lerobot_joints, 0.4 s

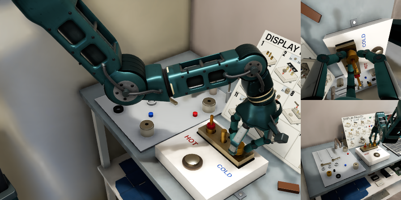R joints 39 26 77 -6 -78 -165, 432 -283 90, -15 20 -97, -58 78 25, 32, tips 0 -22 153, 23 13 153, -21 12 154. Torso joints 829. Base. Camera -131 -602 693, 52 61 -59, 74 -67 -4
{"j1.pos": 38.6, "j2.pos": 25.7, "j3.pos": 77.0, "j4.pos": -6.3, "j5.pos": -78.2, "j6.pos": -165.3, "grip.pos": 22, "thumb_x.pos": 0.0, "thumb_y.pos": -22.2, "thumb_z.pos": 152.8, "index_x.pos": 23.2, "index_y.pos": 13.4, "index_z.pos": 153.1, "middle_x.pos": -21.0, "middle_y.pos": 12.2, "middle_z.pos": 153.6, "t1.pos": 828.7, "forward.pos": 0.0, "left.pos": 0.0, "turn_left.pos": 0.0}

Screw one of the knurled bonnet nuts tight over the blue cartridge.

{"j1.pos": 38.1, "j2.pos": 25.8, "j3.pos": 76.7, "j4.pos": -21.1, "j5.pos": -88.2, "j6.pos": -124.4, "grip.pos": 10, "thumb_x.pos": 0.0, "thumb_y.pos": -9.3, "thumb_z.pos": 147.1, "index_x.pos": 5.8, "index_y.pos": 4.2, "index_z.pos": 145.0, "middle_x.pos": -2.7, "middle_y.pos": 2.0, "middle_z.pos": 144.4, "t1.pos": 828.7, "forward.pos": 0.1, "left.pos": 0.0, "turn_left.pos": 0.0}
